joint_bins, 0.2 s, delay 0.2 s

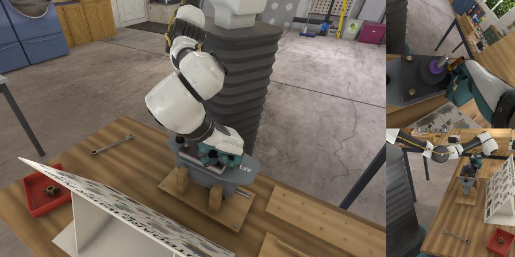R joints 43 32 54 61 -104 -90, 503 -411 191, 0 1 -100, 18 98 0, 3, tips 18 35 107, 18 63 108, 6 43 74, -10 40 66, -22 39 59. Torso joints 450. Base. Camera 781 -631 562, -70 38 -61, 47 89 1

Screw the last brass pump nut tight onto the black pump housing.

102 138 166 143 154 180 1 129 132 126 128 125 127 128 128 127 128 128 127 128 128 127 128 128 128 128
